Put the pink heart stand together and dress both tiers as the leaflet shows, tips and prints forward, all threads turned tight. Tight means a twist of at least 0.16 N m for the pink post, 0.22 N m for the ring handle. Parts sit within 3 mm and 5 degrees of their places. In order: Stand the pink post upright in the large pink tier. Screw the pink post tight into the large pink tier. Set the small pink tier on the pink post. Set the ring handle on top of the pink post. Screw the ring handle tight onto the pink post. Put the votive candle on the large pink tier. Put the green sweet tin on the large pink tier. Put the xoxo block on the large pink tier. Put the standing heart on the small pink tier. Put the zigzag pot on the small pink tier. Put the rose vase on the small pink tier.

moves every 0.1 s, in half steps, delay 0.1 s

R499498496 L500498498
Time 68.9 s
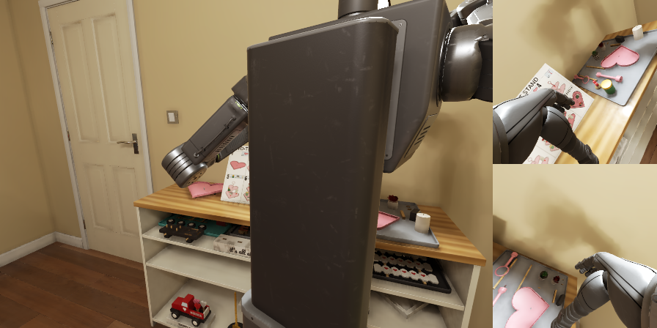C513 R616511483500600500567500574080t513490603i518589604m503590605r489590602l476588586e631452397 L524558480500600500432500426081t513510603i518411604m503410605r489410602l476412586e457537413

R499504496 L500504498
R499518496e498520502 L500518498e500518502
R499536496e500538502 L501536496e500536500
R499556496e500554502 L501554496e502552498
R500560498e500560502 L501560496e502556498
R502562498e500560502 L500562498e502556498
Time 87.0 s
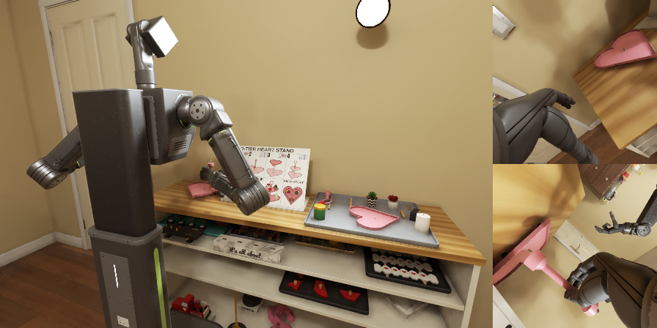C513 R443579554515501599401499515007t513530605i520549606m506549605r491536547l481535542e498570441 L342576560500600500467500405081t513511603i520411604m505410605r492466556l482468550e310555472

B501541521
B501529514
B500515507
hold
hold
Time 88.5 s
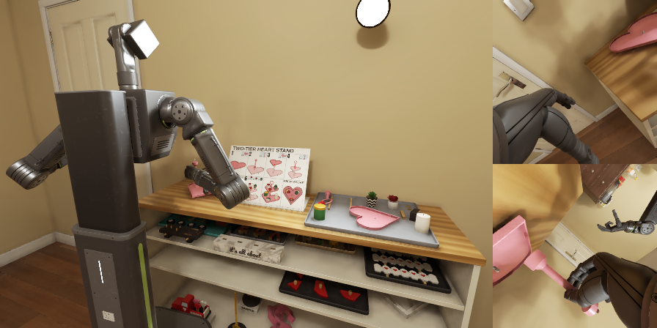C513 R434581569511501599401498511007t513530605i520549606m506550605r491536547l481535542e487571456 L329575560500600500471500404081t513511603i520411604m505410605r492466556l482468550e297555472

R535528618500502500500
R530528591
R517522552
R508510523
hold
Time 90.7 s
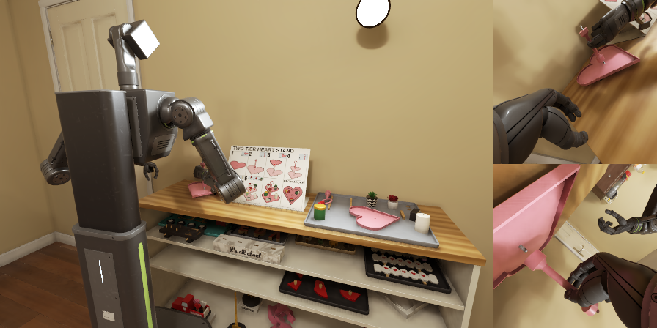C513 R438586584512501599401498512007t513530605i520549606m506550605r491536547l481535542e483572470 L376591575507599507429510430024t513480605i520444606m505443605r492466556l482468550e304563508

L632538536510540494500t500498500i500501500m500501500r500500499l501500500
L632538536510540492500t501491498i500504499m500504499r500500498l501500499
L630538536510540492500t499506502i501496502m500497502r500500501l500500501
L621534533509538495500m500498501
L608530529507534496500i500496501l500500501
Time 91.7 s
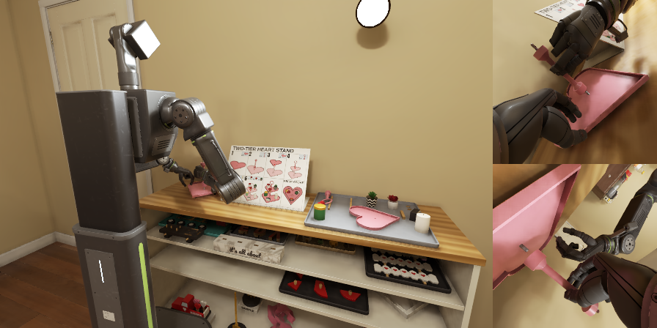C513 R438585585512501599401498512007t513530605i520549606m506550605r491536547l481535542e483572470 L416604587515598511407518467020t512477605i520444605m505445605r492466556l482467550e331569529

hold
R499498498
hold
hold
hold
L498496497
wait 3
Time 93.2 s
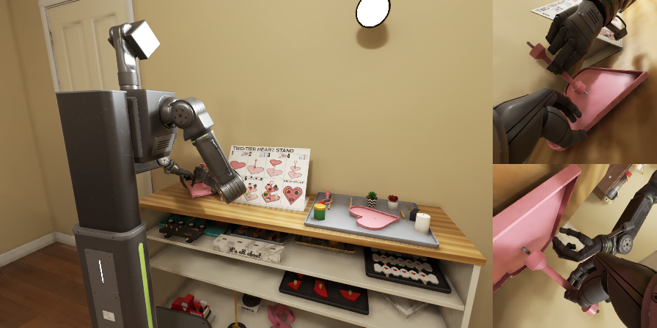C513 R438587584512502599401499512007t513530605i520549606m506550605r491536547l481535542e484572470 L416608587516598511407519468020t512477605i520444605m505445605r492466556l482467550e331570528

hold
hold
Lt500496500i500503500m500503500
Lt500494500i500505500m500505500
Li500506500m500505500
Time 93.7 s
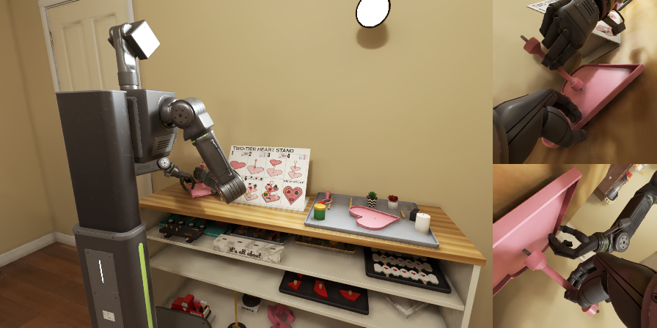C513 R438587584512502599401499512007t513530605i520549606m506550605r491536547l481535542e484572470 L416610587516598511407519468018t512475605i520445606m505446605r492466556l482467550e331570528

Lt500495500i500507500m500505500
Lt500495500i500507499m500505500
Lt500495500i500508499m500505500
Li500509499m500505500
Lt500500499m500505499
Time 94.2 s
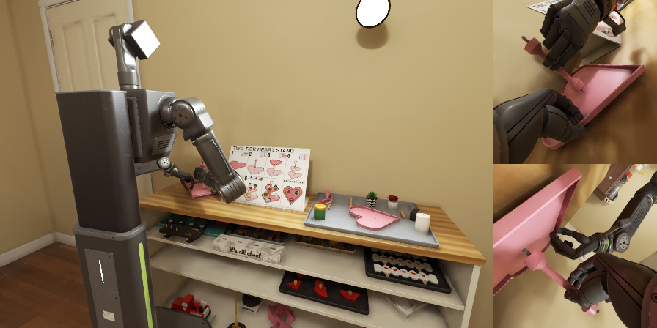C513 R438587584512502599401499512007t513530605i520549606m506550605r491536547l481535542e484572470 L416610587517598511407519468004t512469605i520451606m505454605r492466556l482467550e331570528

Lt501490497i499505498m500503498
Lt503476489i497511494m499509494r500500498l500500498
Lt505464479i495517490m498514490
Lt506462476i495517491m498516489r500500497l501500498
Lm498517489l501499498
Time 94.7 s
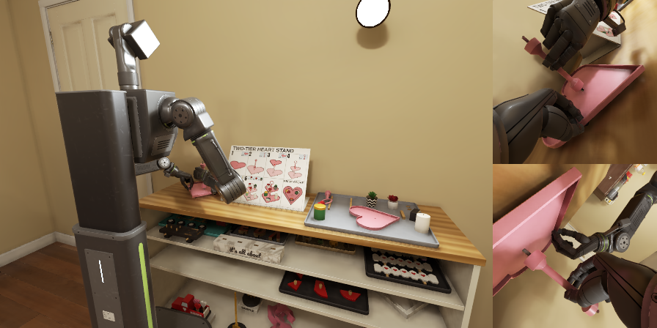C513 R438587584512502599401499512007t513530605i520549606m506550605r491536547l481535542e484572470 L416610587517598511407519468000t513466604i520456604m506456604r492466554l482467548e331570528

Lt506464477r500500498
Lr500500498l500500498
Lr500500498l500500498
hold
Li495515492r500500498l500500498
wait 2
Lr500499498l500499499
R501502497
R501508497
R499514498498500501500
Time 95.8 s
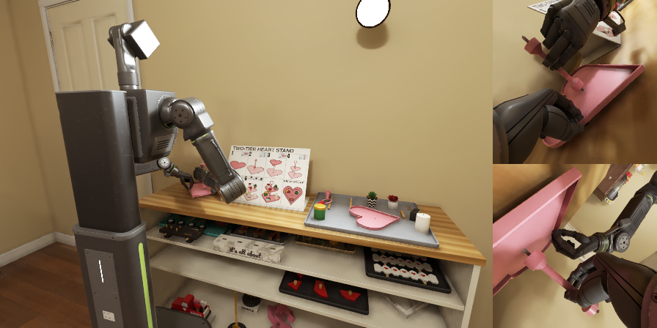C513 R438587584512502599401499512007t513530605i520549606m506550605r491536547l481535542e483572470 L416610587517598511407519468000t513466604i521456605m505456604r492465548l482466544e331570528

R499516498
R499514498 Lt505464477r499499499l500499499
hold
hold
hold
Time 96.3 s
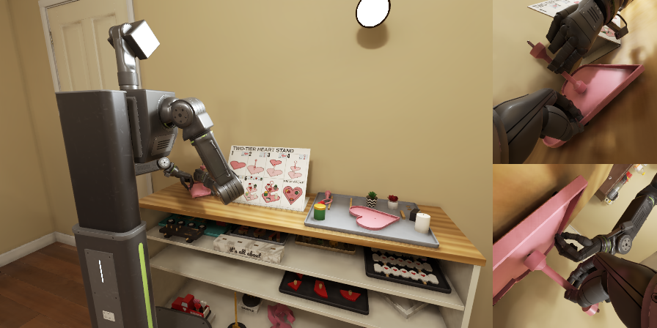C513 R438590584512503599401499512007t513529605i520549606m506550605r491536547l481535542e482573469 L416610587517598511407519468000t512466604i521456605m505456604r491464547l482465543e331570528

hold
Rt501507498i500497499m500497499
R499500498t500501500i500501500m500499500
Rt500499500m500501500
Rt500499500i500502500m500502500
Rt500498500i500502500m500503500
Rt500498500i500503500m500503500
Rt500492499i500508500m500508500r500499503l500499503
Ri500507500m500506500
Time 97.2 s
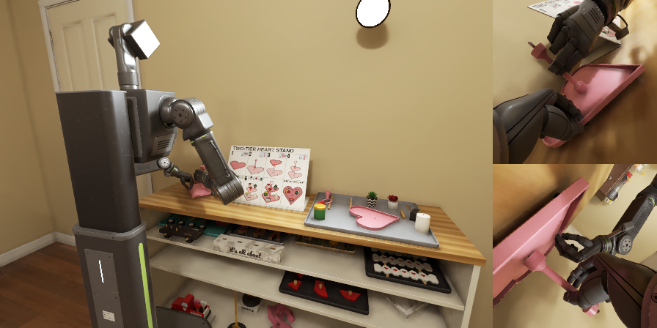C513 R438590584512503599401499512014t512526605i520553606m506553606r491536547l481535542e482573469 L416610587517598511407519468000t512465604i521456605m505456605r491464547l482465543e331570528

Rt500495500r500498506l501498505
Rt500498500r500499503l500499502
Rl501498503 Lm498518488r500499500
Rr500500502l501499502
Rl501499502
hold
Rr500500502l500500501
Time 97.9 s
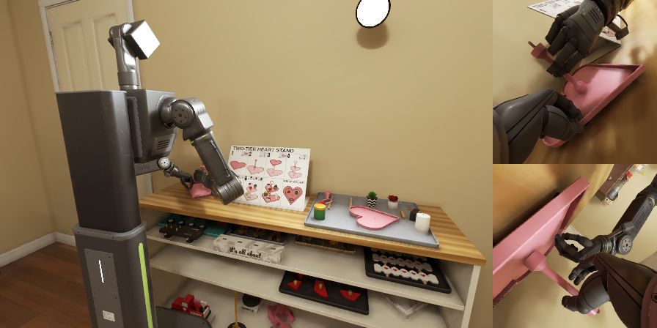C513 R438590584512503599401499512026t512520605i520559606m506558606r491534554l482532549e482573469 L416610587517598511407519468000t512465604i521456605m506456605r491464547l482465543e331570528

R500498496
R497492490493500499500t500495500i500504500m500505500
R492478482478502501500i500505500m500506500
R488462475459504504500
R488454466445508508500
R493454463433510507500
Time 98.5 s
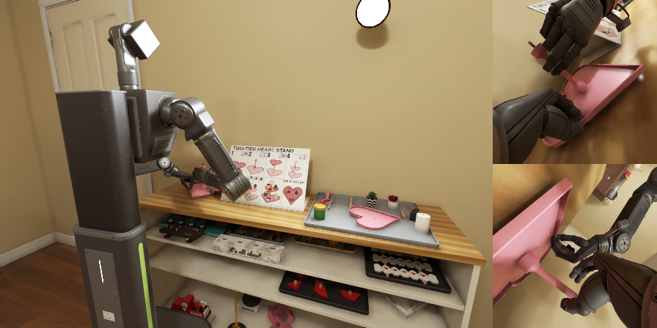C513 R436586581513515598401499513036t512515605i520564606m506564606r491534555l482532550e497563477 L416610587517598511407519468000t512465604i521456605m506456605r491464547l482465543e331570528

R497456465426510507500 Li496514493
R497456474423510506500
R497458483422508507500
R499458494422508509500 Lt506465477i499516492m498519487
R499458503424508508500
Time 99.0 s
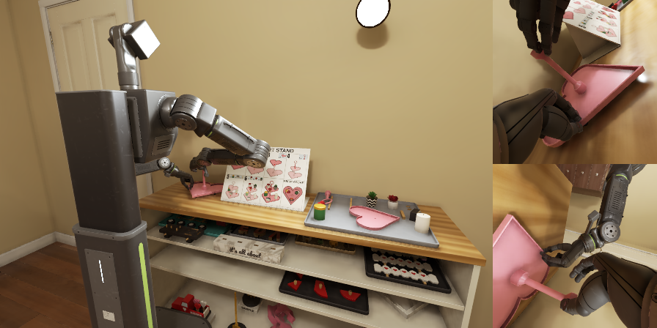C513 R436579576517560578402502520036t512515605i520564606m506564606r491534555l482532550e511538497 L416610587517598511407519468000t511465604i516456605m505456605r491464547l482465543e331570528

R501460513424510508500
R503464521424510508500
R506468531424510508500
R507474537425510509500
R508480544428510510500
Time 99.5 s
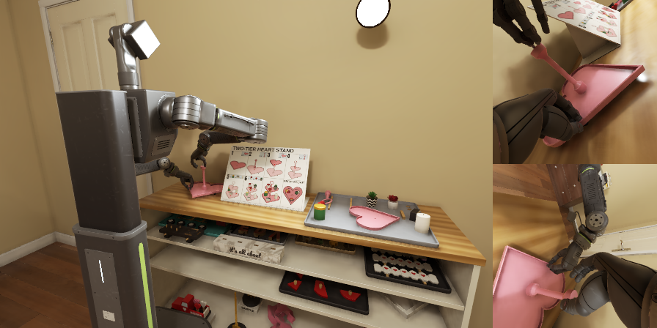C513 R437574578518591537404509525036t512515605i520564606m506564606r491534555l482532550e507520513 L416610587517598511407519468000t512465604i518456605m505456605r491464547l482465543e331570528

R507490546431510511500
R506494540443498509500
R502496524463476504500
R500498509483454503500
R499498498496442500500 Li498515493m498519486
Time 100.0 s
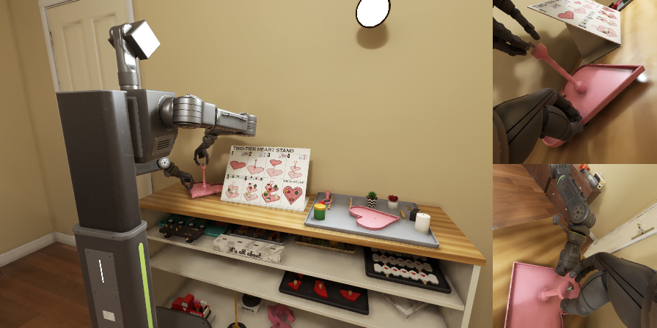C513 R438573585514599498403514517036t512515605i520564606m506564606r491534555l482532550e496519524 L416610587517598511407519468000t512465604i518456605m505456605r491464547l482465543e331570528

R498500497500438500500e466490526
R500498496500438500500e465474531
R499498498500438500500e461464533 Lt504465478i496513494
R501498497500438500500e460462531
R501506497502448499500e464468527
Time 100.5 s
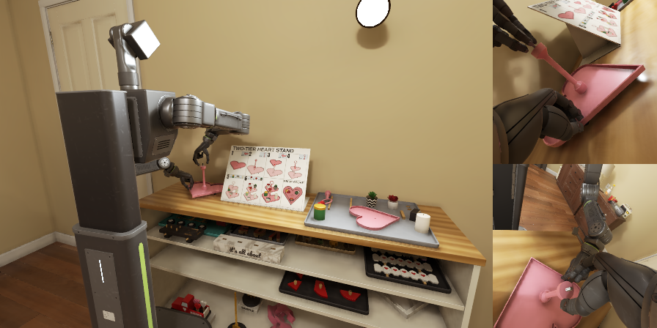C513 R438573585513599503404513475036t512515605i520564606m506564606r491534555l482532550e489515529 L416610587517598511407519468000t512465604i518456605m505456605r491464547l482465543e331570528

R499516498502466499500 Li499516492m498520486
R499524498t500507500i500494500m500494500e483494510
R499528498e486500508
R501522497500500500500i500494500m500494500e491498505 Li497513493
R501514497500502500500m500498499e493494504 Lt504465477i497512494
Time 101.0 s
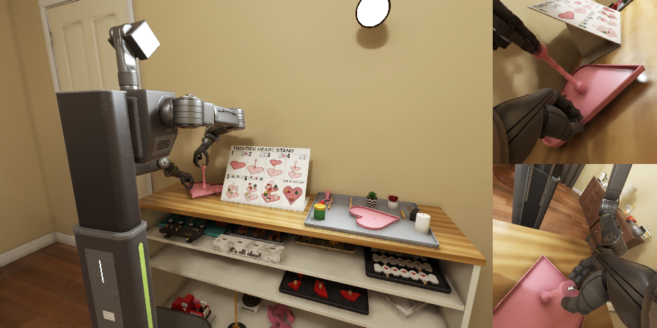C513 R438577585513599506410514458027t512520605i520559606m506560606r491534555l482532550e486513532 L416610587517598511407519468000t512465604i520456605m505456604r491464547l482465543e331570528

R499506498500528500500t501507499i500497499m499497499r500500499l500501500e512490493 Li496511495
R500502500500572500500t501512497i499495498m499496498r500500497l501501498 Li494509496
R501500502500614500500t501513496i499494498m499495498
R501500502500638500500t502514496i499493498m500494498 Li495511495
R500498500501644502500i499493499r500500498l500500498 Lt505466478i496513494m498520485
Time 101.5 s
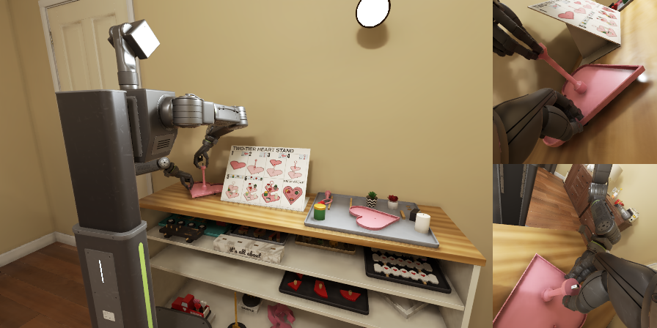C513 R438578585515599500401515495024t511521604i520558605m505558605r491534553l482533548e493509528 L416610587517598511407519468000t511465604i521455605m505456605r491464547l482465543e331569528

R500498500501640502500t503512497r500500498e529428482
R500498500502636503500r500500498l500500498 Le504506495
R499500498501630502500e496434500 Li494510495
R499500498501628502500t501513497m500495499r500500498l500501498e491474505
R500498500501632502500
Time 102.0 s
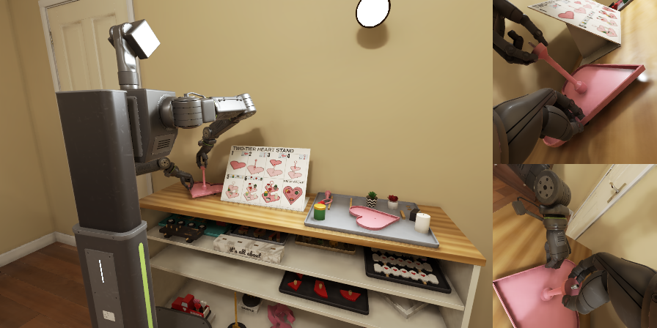C513 R439578585510599489438515577024t512521604i520558605m505558605r492534550l482533546e496497525 L416610587517598511407519468000t512465604i522456605m505456604r491464547l482465543e332570527

R501498502501642502500 Lt505466478i496513494
R503500501503648501500t503512497r500501498l500501498e463522528
R503500501502652499500e444508536
R502500499502652499500e421490546 Lt506466478i498514493e500502500
R502500499501652497500e405478548
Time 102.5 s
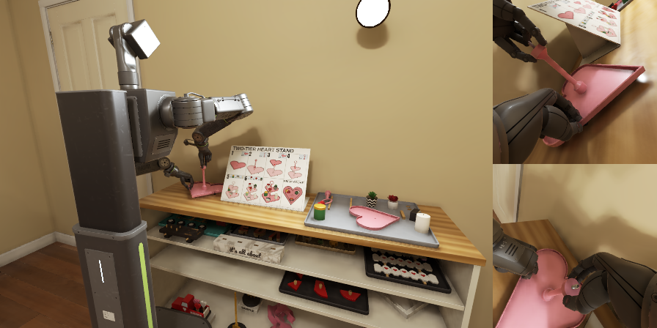C513 R439578585495599486528515595024t511521604i520557605m505558605r492535548l481535543e489498530 L416610587517598511407519468000t511465604i518456605m505456605r491464547l482465543e332571527

R501498497499652498500e391464547
R503500496498652497500t504513497m500496499r500501499e384466542 Li497512495
R503498496498654497500e382474535
R503498496499650498500t504512498i499495499r500501500e398488527
R501498497499618498500t501505499i500498499m500499499e423498518
